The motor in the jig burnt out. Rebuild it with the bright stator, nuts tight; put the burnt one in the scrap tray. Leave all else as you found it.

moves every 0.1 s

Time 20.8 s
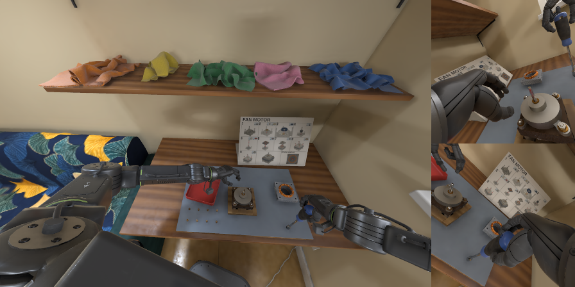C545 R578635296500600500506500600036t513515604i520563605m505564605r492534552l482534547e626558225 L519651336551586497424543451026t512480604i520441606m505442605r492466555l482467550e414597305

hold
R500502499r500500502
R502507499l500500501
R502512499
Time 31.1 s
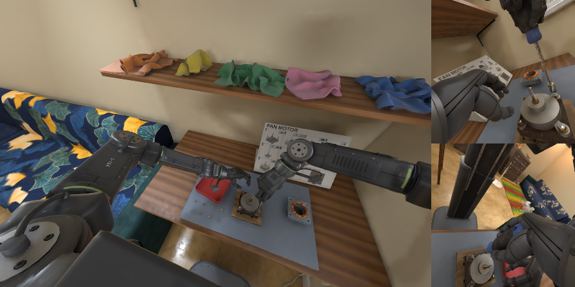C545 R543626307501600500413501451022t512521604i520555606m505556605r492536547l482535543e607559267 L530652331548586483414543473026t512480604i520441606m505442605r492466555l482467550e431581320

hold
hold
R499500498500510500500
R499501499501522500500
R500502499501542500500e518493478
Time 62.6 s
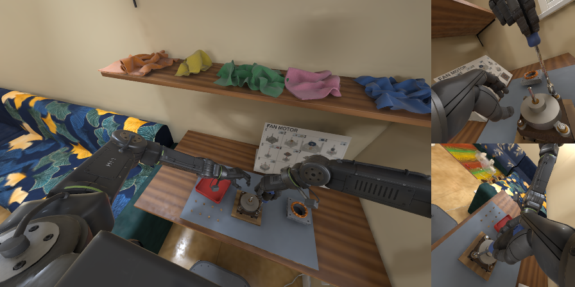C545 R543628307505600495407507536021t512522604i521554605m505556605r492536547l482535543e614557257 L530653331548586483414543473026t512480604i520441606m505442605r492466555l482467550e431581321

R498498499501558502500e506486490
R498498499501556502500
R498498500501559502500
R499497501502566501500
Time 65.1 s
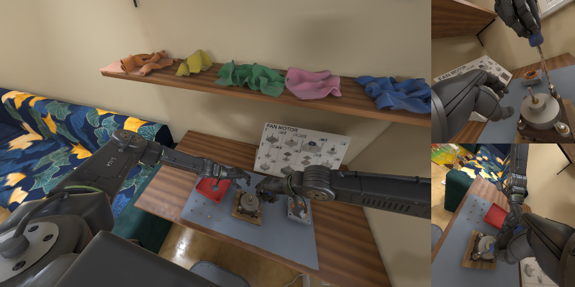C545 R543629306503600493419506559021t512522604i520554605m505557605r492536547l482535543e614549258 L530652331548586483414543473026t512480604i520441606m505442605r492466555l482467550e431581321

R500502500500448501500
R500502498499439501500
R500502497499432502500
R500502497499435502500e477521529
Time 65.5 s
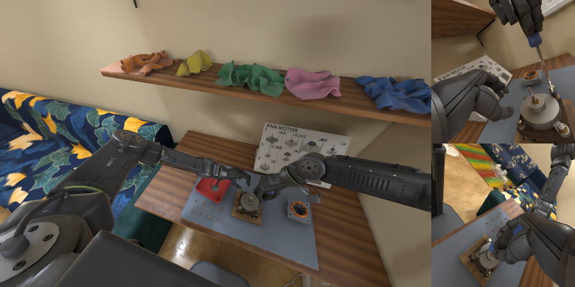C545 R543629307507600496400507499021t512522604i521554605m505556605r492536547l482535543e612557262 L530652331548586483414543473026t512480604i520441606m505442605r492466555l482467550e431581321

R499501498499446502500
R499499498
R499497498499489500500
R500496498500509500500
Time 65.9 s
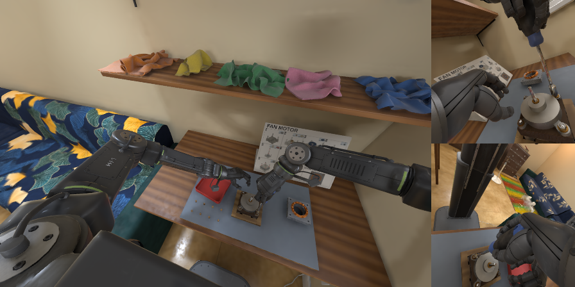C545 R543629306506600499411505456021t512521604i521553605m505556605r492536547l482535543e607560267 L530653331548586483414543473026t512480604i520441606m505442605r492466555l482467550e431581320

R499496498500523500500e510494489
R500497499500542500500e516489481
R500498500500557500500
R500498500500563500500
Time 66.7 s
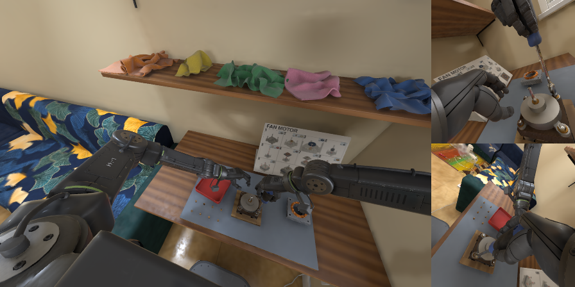C545 R543629307504600493417507555021t512521604i521553605m505556605r492536547l482535543e614549258 L530653331548586483414543473026t512480604i520441606m505442605r492466555l482467550e431581321

R497498499501555502500
R499498501501562501500e503536496
R501498502502565500500
R501498503503559500500e489528515
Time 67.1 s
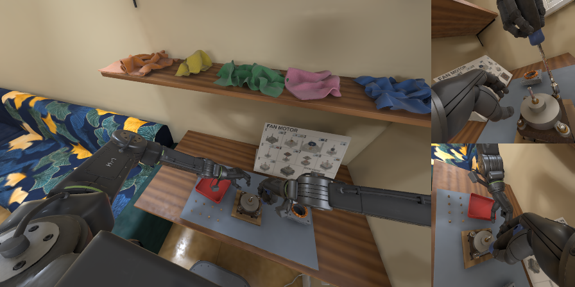C545 R543628306498600492467507594021t512521604i521553605m505556605r492536547l482535543e615558256 L530652331548586483414543473026t512480604i520441606m505442605r492466555l482467550e431581321

R500497502503546500500
R500498501502528500500
hold
hold
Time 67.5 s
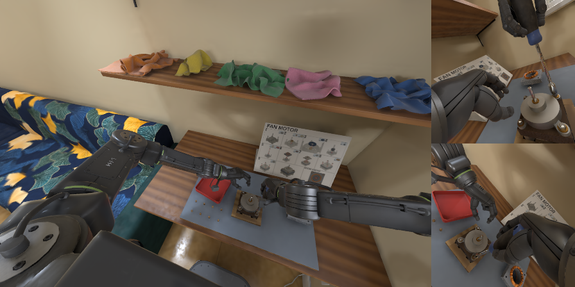C545 R543628307495600496507505600021t512521604i521553605m505556605r492536547l482535543e613563259 L530653331548586483414543473026t512480604i520441606m505442605r492466555l482467550e431581321

hold
hold
R499501499
R498502499
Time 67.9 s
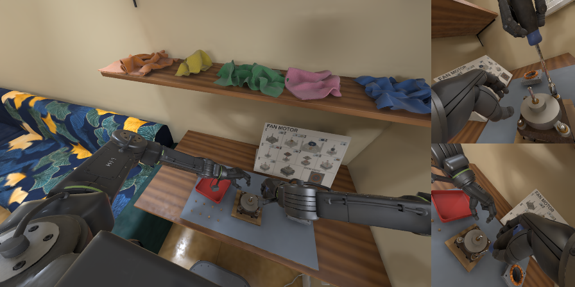C545 R543628307495600496508504600021t512521604i521553605m505556605r492536547l482535543e612563260 L530653331548586483414543473026t512480604i520441606m505442605r492466555l482467550e431581321

R499504499500500501500
R499504498500499501500
R500503498500492501500
R499502498500482500500
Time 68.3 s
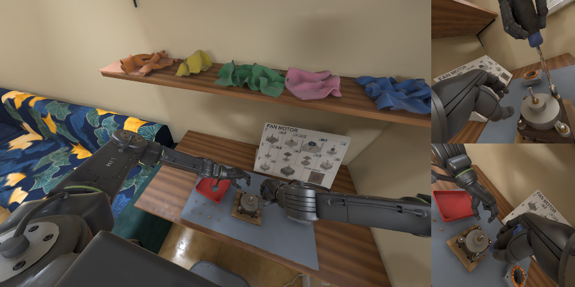C545 R543629307494600496503504600021t512522604i521553605m505556605r492536547l482535543e613564259 L530653331548586483414543473026t512480604i520441606m505442605r492466555l482467550e431581321

R499502498499462500500e509482488
R499502498499444500500
R500502497499439500500
R500502498500443501500e496458505
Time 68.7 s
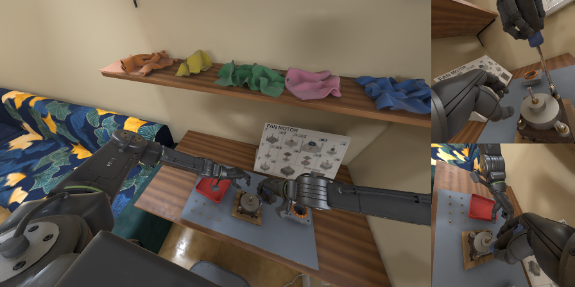C545 R542629307499600492449506586020t512522604i521554605m505556605r492536547l482535543e616556256 L530652331548586483414543473026t512480604i520441606m505442605r492466555l482467550e431581321

R500502498500449502500e484449518
R502501500500454501500e484462518
R502501501500457501500e494495509
R501501501500457501500e502529501
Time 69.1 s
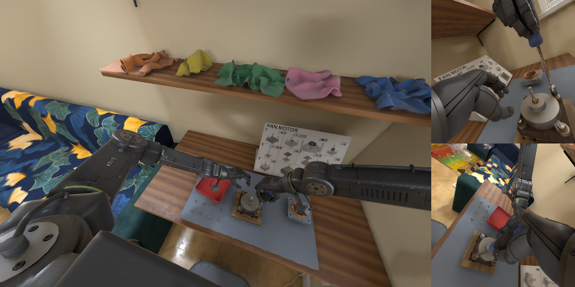C545 R543629307503600493413506549020t512522604i521553605m505556605r492536547l482535543e612544260 L530652331549586483414543473026t512480604i520441606m505442605r492466555l482467550e432581321

R500501498500455501500
R501501497500446501500
R500501497499436501500e485530521
R499501498499436501500
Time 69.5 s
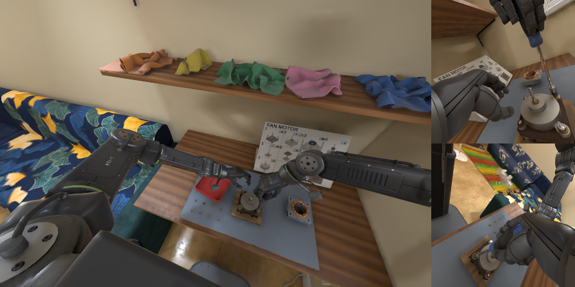C545 R543628306507600496401506491021t513522604i521554605m505556605r492536547l482535543e611555262 L530652331548586483414543473026t512480604i520441606m505442605r492466555l482467550e430581321

R499501498499444502500
R499499498e485506517
R499497498500487501500e494500507
R499496498500508500500
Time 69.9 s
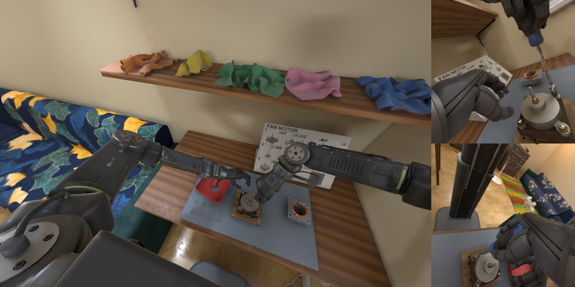C545 R543629306507600498410505456021t513521604i521553605m505556605r492536547l482535543e606559268 L530653331548586483414543473026t512480604i520441606m505442605r492466555l482467550e431581320

R499495498500522500500
R500496499500540500500e517491480
R500498500500555500500e519483475
R500499500500562501500
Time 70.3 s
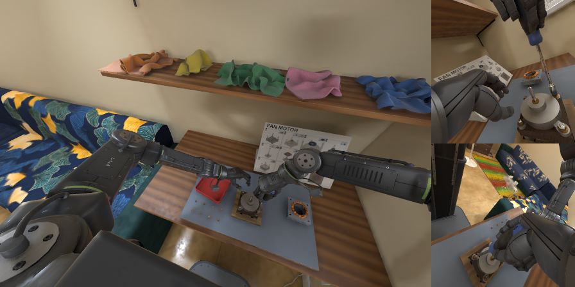C545 R543628306507600495401506490021t512521604i521553605m505556605r492536547l482535543e610556263 L530652331548586483414543473026t512480604i520441606m505442605r492466555l482467550e431581320

R499498500501561501500
R499498500501558501500e507476487
R498498499500554501500
R497498499500553502500
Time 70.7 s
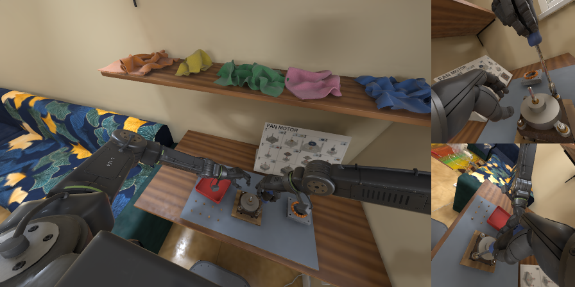C545 R543628306503600492420507560021t512521604i521553605m505556605r492536547l482535543e614548258 L530652331548586483414543473026t512480604i520441606m505442605r492466555l482467550e431581321

R498498499501554502500
R499498500502562501500
R501498502502566500500
R501497503503561500500e491531513
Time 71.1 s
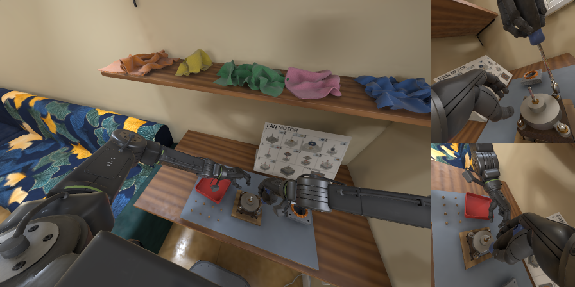C545 R542628306497600492474507596021t512521604i521553605m505556605r492536547l482535543e615557255 L530652331548586483414543473026t512480604i520441606m505442605r492466555l482467550e431581321

R500497503503548500500
R499498501502529500500
hold
hold
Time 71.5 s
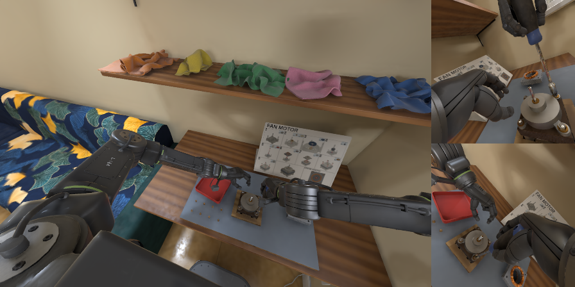C545 R543627307494600496507504600021t512521604i521553605m505556605r492536547l482535543e613563259 L530652331548586483414543473026t512480604i520441606m505442605r492466555l482467550e431580321

hold
hold
R500501499
R500503499
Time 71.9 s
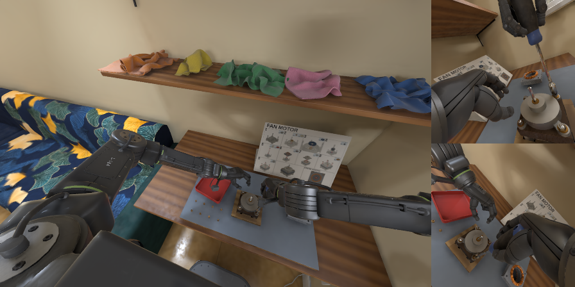C545 R543627307494600496507505600021t512521604i521553605m505556605r492536547l482535543e613563259 L530652331548586483414543473026t512480604i520441606m505442605r492466555l482467550e431580321

R500505499
R500505499500499500500
R500503499500492500500
R500502498500482500500
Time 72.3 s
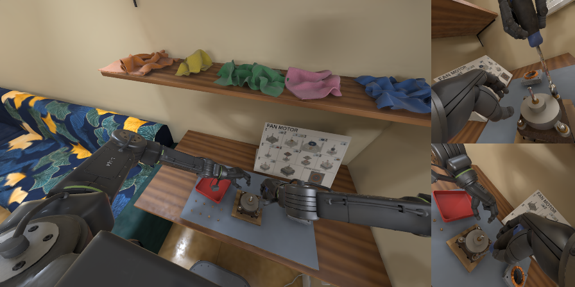C545 R543628307494600496503505600021t512521604i521553605m505556605r492536547l482535543e613564259 L530652331548586483414543473026t512480604i520441606m505442605r492466555l482467550e431581321

R500503498499462500500e511482486
R500503497499445500500
R500502497500439501500e504463495 Le502498501
R500502498500443501500
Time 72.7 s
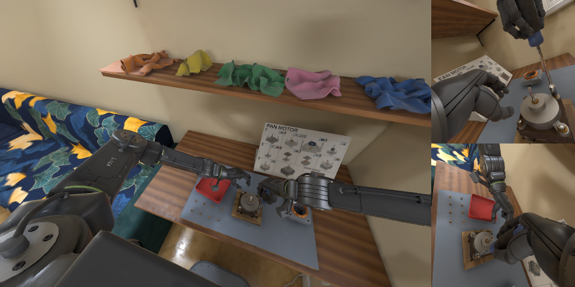C545 R542629307499600493449506586020t512522604i521553605m505556605r492536546l482535543e616556256 L530652331548586483414543473026t512480604i520441606m505442605r492466555l482467550e431581321

R500502499500449502500t502510498i498494499e485450518
R501502500500454501500e484465519 Le499503499
R501502501501457501500e493497510
R501502501500458501500e502530501
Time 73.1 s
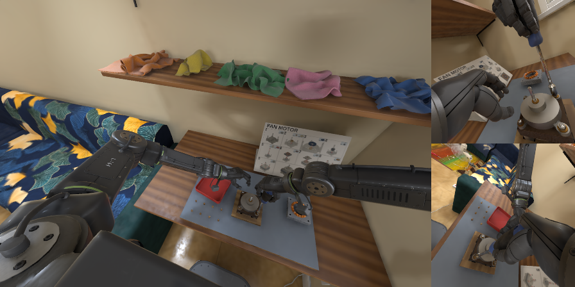C545 R543629307503600493413506549021t513521604i520553606m505556605r492536546l482535543e613545260 L530652331549586483414543473026t512480604i520441606m505442605r492466555l482467550e431581321

R501502498500455501500
R501502497499446501500
R501502497499436501500e484529522
R500502497499436501500
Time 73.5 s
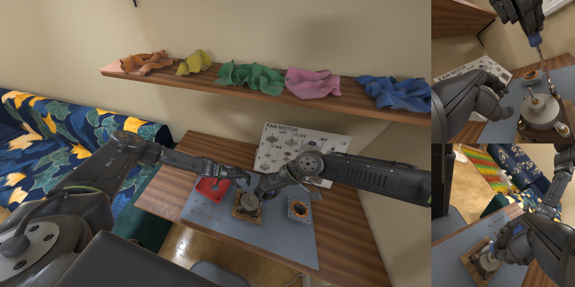C545 R543629306506600495401506491021t513522604i520554606m505556605r492536547l482535543e611556262 L530652331548586483414543473026t512480604i520441606m505442605r492466555l482467550e430581321

R499502498499444501500
R499500498
R499497498500487501500
R500497498500507500500t500511497i499495498m501496499e504496496
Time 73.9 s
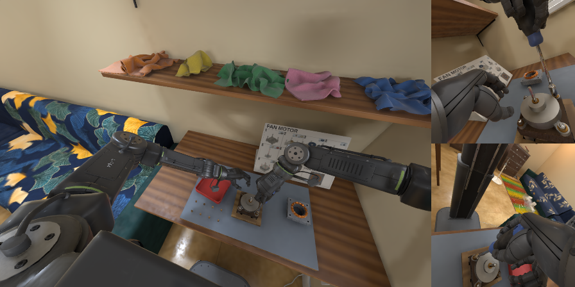C545 R543629306507600497410505456021t513521605i520553606m505556605r492536547l482535543e606560268 L530653331548586483414543473026t512480604i520441606m505442605r492466555l482467550e431582320

R500496498500522500500
R500497499500540500500e516488482
R499498500500556500500
R499498500500562500500
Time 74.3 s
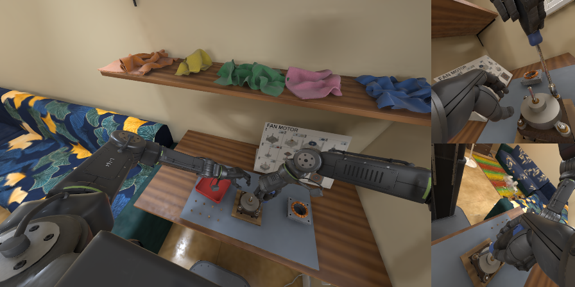C545 R543627306506600494400506500021t512521604i519553605m506556605r492536547l482535543e610555263 L530652331548586483414543473026t512480604i520441606m505442605r492466555l482467550e430581320

R499498500501561501500
R499498499501557501500e509478485
R498498498501555502500e510503483
R497498499500555502500e512525481 Le502500500
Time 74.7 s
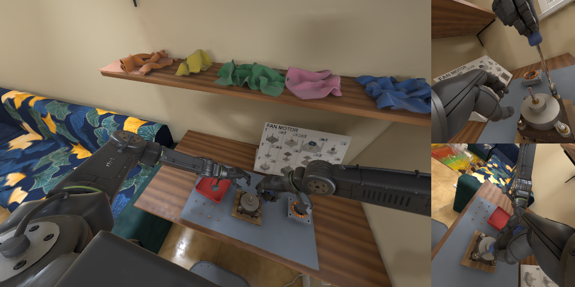C545 R543628306502600492420506560021t512521604i519553605m506556605r492536547l482535543e615549257 L530652331548586483414543473026t512480604i520441606m505442605r492466555l482467550e430581320

R498499500501559501500
R500498502502566500500
R501498503503567500500
R501497503503559501500e488529513
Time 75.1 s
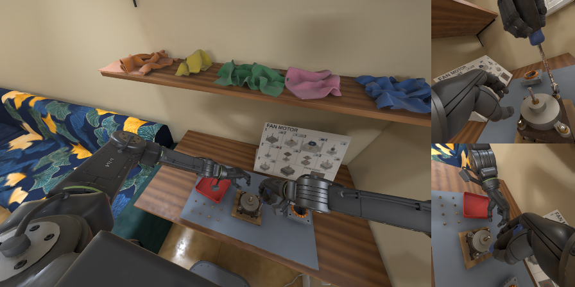C545 R542628306496600493477506597021t512521604i519553605m506556605r492536547l482535543e616562254 L530652331548586483414543473026t512480604i520441606m505442605r492466555l482467550e430581320

R500498502503544501500
R500500501502526500500
R500502500
R500504499500504499500
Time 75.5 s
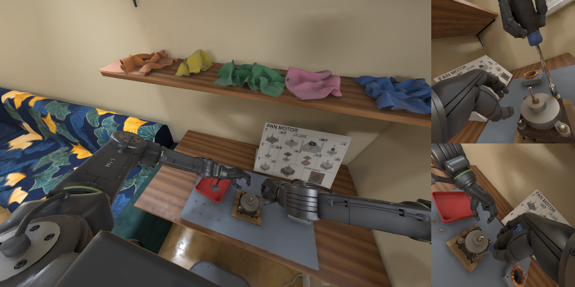C545 R543628307493600496507504600021t512521604i519553605m506556605r492536547l482535543e613567257 L530652331548586483414543473026t512480604i520441606m505442605r492466555l482467550e431581320

R500504499500497499500
R500503498500489499500
R500502498499474499500
R499503497499454500500
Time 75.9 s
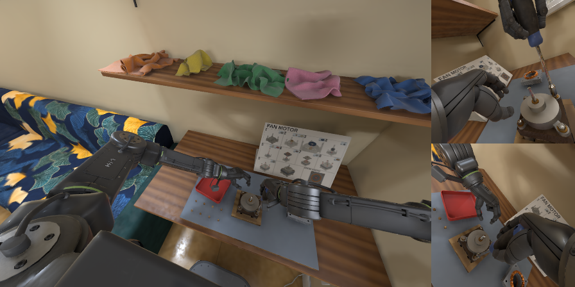C545 R543629307495600495491505599021t512522604i520554605m506556605r492536547l482535543e614567257 L530652331548586483414543473026t512480604i520441606m505442605r492466555l482467550e431581321

R500503497499439500500
R500503497499434501500
R501502498500435501500
R502502500500439501500
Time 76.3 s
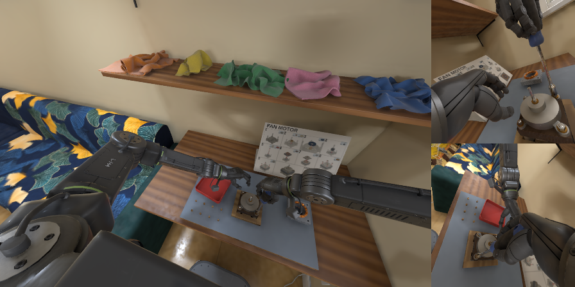C545 R542629306501600492428506569021t512522604i519554605m506557605r492536546l482535543e617557254 L530652331548586483414543473026t512480604i520441606m505442605r492466555l482467550e431581321

R501502501501441501500e492498514
R501502501500440501500
R500502499499434502500
R500502498499429502500
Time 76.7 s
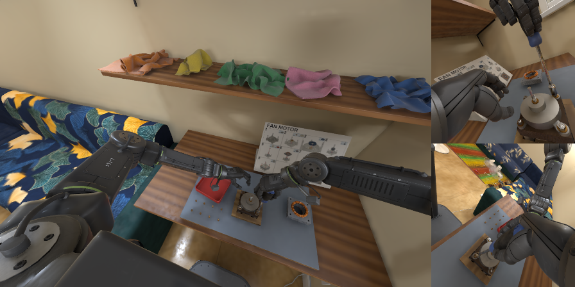C545 R543628307506600494401507508021t513522604i520554605m506556605r492536547l482535543e614557259 L530652331548586483414543473026t512480604i520441606m505442605r492466555l482467550e431581321

R499502497499434502500t501510498i500494499m499494498
R499501498499447502500
R499499498499470501500
R500497499500492500500e495497506
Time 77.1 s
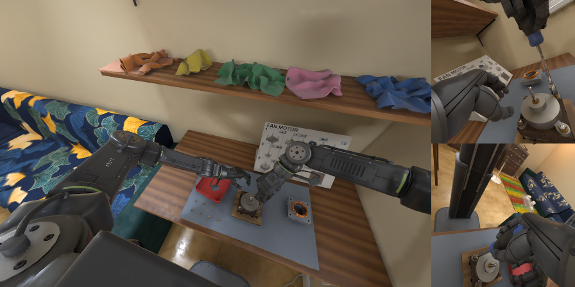C545 R543628306507600497411505456021t513521604i520553606m506555605r492536547l482535543e607562267 L530652331548586483414543473026t512480604i520441606m505442605r492466555l482467550e430581320

R500496498500510500500
R500496498500525500500
R499497499500543500500
R499498500501558500500e523488470
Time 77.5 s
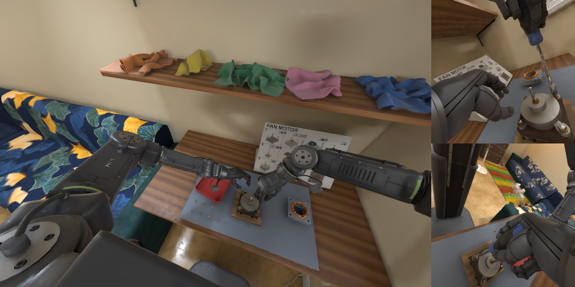C545 R543628306507600495401506485021t513521604i521553606m505556605r492536547l482535543e610561264 L530652331548586483414543473026t512480604i520441606m505442605r492466555l482467550e430581320

R499498500501566501500
R499498500501566501500e516478477
R499498499501563502500e509479485
R498498499501560502500
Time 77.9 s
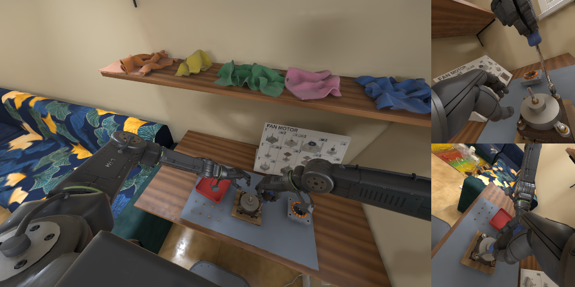C545 R543628306503600492417507555021t513521604i521553606m505556605r492536547l482535543e615555256 L530652331548586483414543473026t512480604i520441606m505442605r492466555l482467550e430581320

R497498499501560502500
R498498501501565501500
R499497502502568501500
R500497503503562501500e490527513
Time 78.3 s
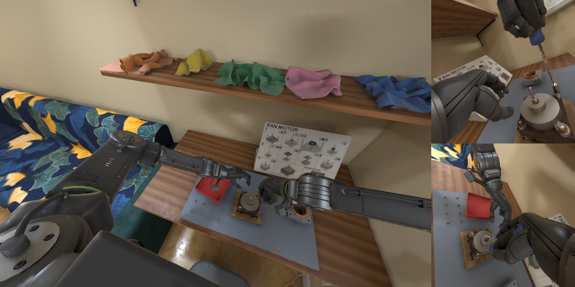C545 R543627306496600492472507596021t513521604i521553606m505556605r492536547l482535543e616560254 L530652331548586483414543473026t512480604i520441606m505442605r492466555l482467550e430581320

R500497502503550500500
R500498501502531500500
hold
hold
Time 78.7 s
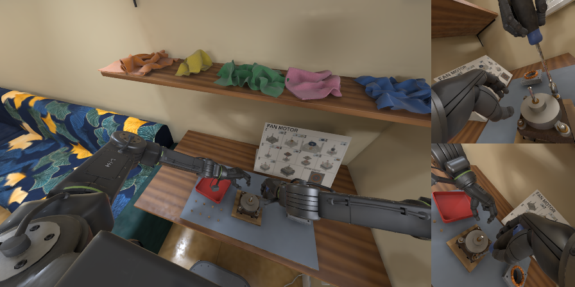C545 R543628307493600496507505600021t513521604i521553606m505556605r492536547l482535543e613566258 L530652331548586483414543473026t512480604i520441606m505442605r492466555l482467550e431581320

R500499499
hold
hold
R499500500
R498501500
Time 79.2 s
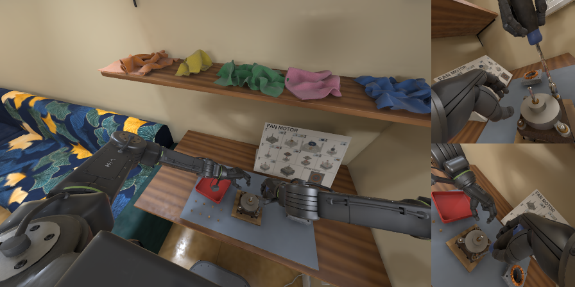C545 R543627307494600496507505600021t513521604i521553606m505556605r492536547l482535543e613566258 L530652331548586483414543473026t512480604i520441606m505442605r492466555l482467550e430581320

R498503500
R498504500
R499503499500496500500
R499501499500488500500
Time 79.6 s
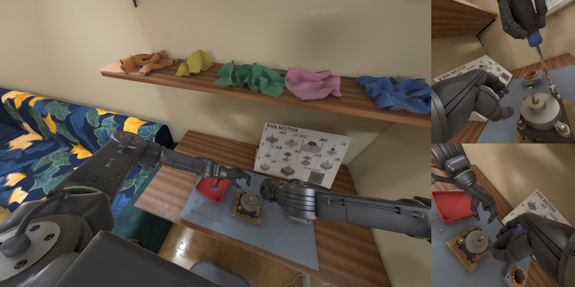C545 R542628308494600496506505600021t513521604i520553606m505556605r492536547l482535543e613567259 L530652331548586483414543473026t512480604i520441606m505442605r492466555l482467550e431581320

R500502497500470500500
R500502496500450500500e513478483
R500502495500438501500e509467489
R500502496500437501500e502459500 Le502500501
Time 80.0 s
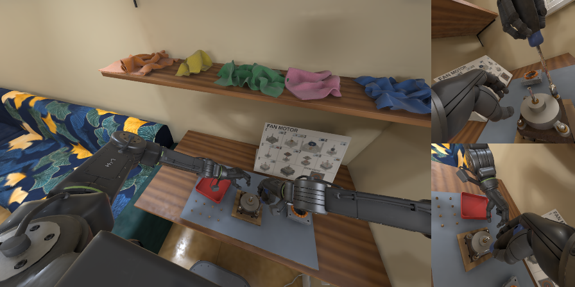C545 R542629307498600493462506592020t513522604i521553606m505556605r492536547l482535543e616561255 L530652331548586483414543473026t512480604i520441606m505442605r492466555l482467550e431582321

R501501497500441502500e493456511
R502501500500445501500e492474513
R502501501500447501500e496506508
R502501500500447501500
